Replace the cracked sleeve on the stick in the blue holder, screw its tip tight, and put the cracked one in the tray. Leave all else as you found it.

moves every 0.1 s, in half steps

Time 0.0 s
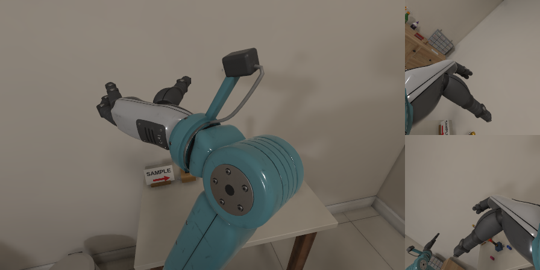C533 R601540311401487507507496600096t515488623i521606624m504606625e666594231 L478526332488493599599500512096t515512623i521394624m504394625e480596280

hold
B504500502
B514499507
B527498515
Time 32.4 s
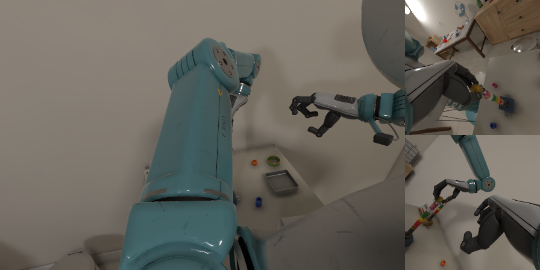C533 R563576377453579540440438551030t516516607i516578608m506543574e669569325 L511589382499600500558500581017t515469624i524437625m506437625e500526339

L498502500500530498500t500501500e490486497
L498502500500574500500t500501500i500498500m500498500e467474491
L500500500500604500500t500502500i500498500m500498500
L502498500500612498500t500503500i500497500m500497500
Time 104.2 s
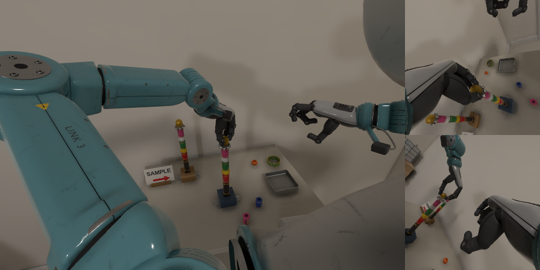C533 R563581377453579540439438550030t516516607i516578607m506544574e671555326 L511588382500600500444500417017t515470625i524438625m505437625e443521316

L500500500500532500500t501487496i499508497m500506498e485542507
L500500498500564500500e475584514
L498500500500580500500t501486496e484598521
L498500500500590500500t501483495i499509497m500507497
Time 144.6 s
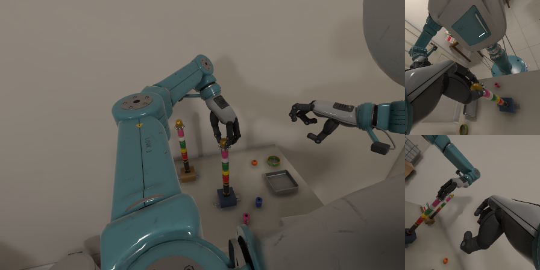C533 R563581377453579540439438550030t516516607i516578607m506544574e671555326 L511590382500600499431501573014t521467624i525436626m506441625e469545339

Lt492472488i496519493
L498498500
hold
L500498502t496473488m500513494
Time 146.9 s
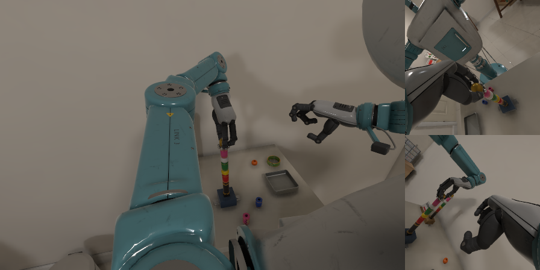C533 R563581377453579540439438550030t516516607i516578607m506544574e671555326 L511589382500600500467500594020t519470625i525433626m505439625e483542342

Lt498508499i500493499m501490500
Lt497508500i499494499m501489500
Lt497505500i499497500m501493500
Lt498501500i499501500m501498500
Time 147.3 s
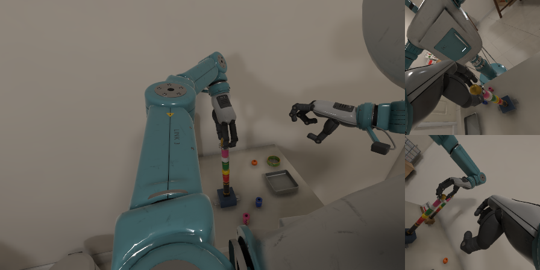C533 R563581377453579540439438550030t516516607i516578607m506544574e671555326 L511589382500600500467500594034t517477624i525428625m506429625e483542342

hold
Lm500501500
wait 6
Rt501500501i500501502
Rt502496507i499506509
Rt503488514i498516516
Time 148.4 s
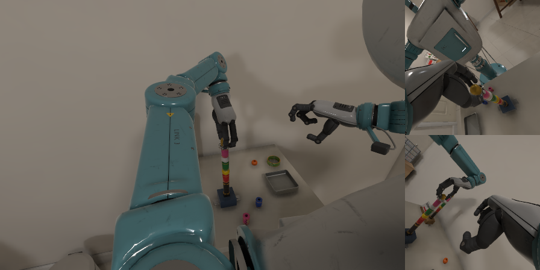C533 R563581377453579540439438550032t517515609i516580611m506544574e671555326 L511589382500600500467500594033t515477624i524429625m506429625e483542342

Rt499479515i499519514
Rt498477509i501518506
Rt498484502i501511500
Rt499493499
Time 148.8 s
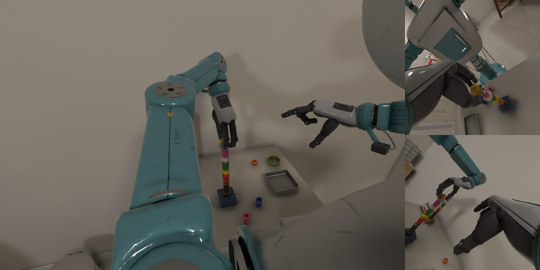C533 R563581377453579540439438550070t516489623i515605624m506544574e671555326 L511589382500600500467500594033t515477624i524429625m506429625e483542342

Rt499497499i500502500
hold
R498504500498500500500t499508501i500489502 L500498500t500504500i500497500m500496500
R490518495492504503500t500514502i500488502 L500490500t500506500i500494500m500494500e504484498
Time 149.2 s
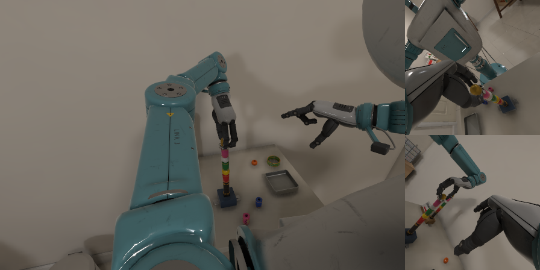C533 R563582377453579539440439551064t515492624i515599625m506544574e671555326 L511589382500600500467500594037t515479624i524428625m506427625e483542342

R479536488481510506500t500516501i500489501 L500478500e506474497
R469552483475514508500t500513500i500490500 L500468500e510468497
R465562483471516509500t500511500i500488500 L500464500e513464493
R466566481469516509500t500513500i500489500 L500466500e516464496
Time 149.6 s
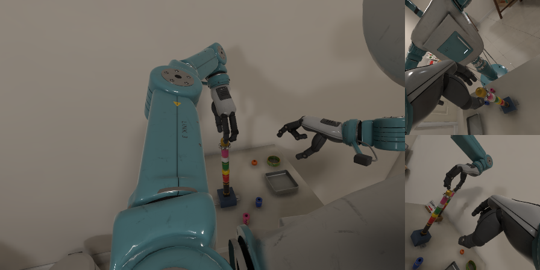C533 R557594373451583529449447568040t515509624i515585625m506544574e666563330 L510582382500600500467500594045t515483624i524423625m506423625e485536341

R466568481467516509500t500512500i500488500 L502472500500490500500e505470492
R464568481467518509500t500502500i500498500 L500484500500454500500e453486490
R464568481467518509500t501506499i501493499m500500498 L498496500500420500500e403494481
R462566480469516509500t500501500i500496500m500500501 L496500500500402500500e380504471
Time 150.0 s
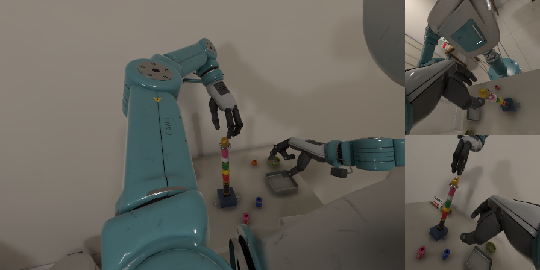C533 R549608368448584514462462585027t515518624i515576625m506544573e658574334 L510580382499600500433499575045t515483624i524423625m506423625e476532339

R464566481469516511500t500503500m500500501 L500498498500398500500e377512458
R466568481469518511500t500503500i500496500m500500501 L500498500500396500500
R466568481467518509500t501511498i501489498m500500497e460548500 L500498500500396498500
R464568479467516509500t500500501i500501500m500500499e460544498 L500498500500396498500
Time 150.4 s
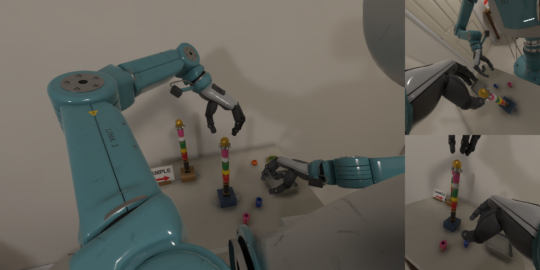C533 R541623364443582501476481595016t516524623i516568624m506543573e649585334 L511580382499600499400499509045t515483624i524423625m506423625e453531329

R466568481469516509500t500497501m500500501e461546492 L496494498502404496500
R467572483473516510500i499506501e461548486 L485478491505436490500
R469572485477512508500 L469464483509466485500
R473564489486506503500 L446466477512476479500
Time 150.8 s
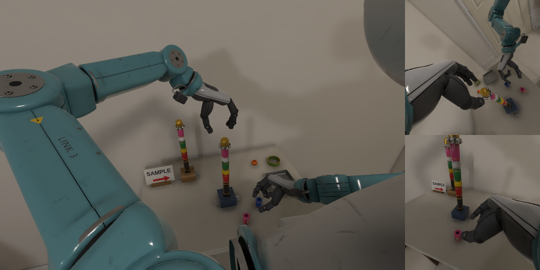C533 R535636360438578493485497599024t515520625i515574625m506543574e641595332 L508576380504600503405505469045t515483624i524423625m506423625e440526316

R480548494 L428476473514476475500
R490526497 L424490475516474475500
L430502477516474475500e440542408
L428512479516476475500e450548409
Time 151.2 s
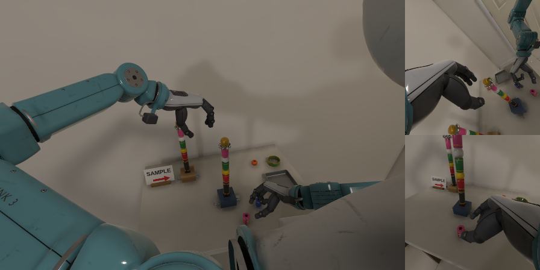C533 R532642359438578492486500599025t515519625i515574625m506543574e638598330 L491573375522596519417529453045t515483624i524423625m506423625e426534297

L422516479516476475500e459552406
L414522478516474475500
L410526476516474475500
L408530475514474475500
